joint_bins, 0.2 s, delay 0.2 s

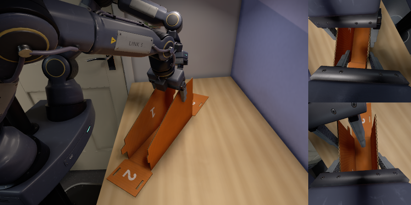R joints -13 50 29 83 -31 46 -12, 504 117 148, 11 41 -91, 90 -44 -8, 94. L joints 13 33 18 86 -3 66 -114, 505 163 163, -6 -45 -89, -89 42 -15, 55. Torso joints 534. Base. Camera 528 -456 477, -13 84 -53, 99 10 -8

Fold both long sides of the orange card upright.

126 130 122 133 123 118 133 216 123 122 123 117 127 140 150 127 128 128 128 128
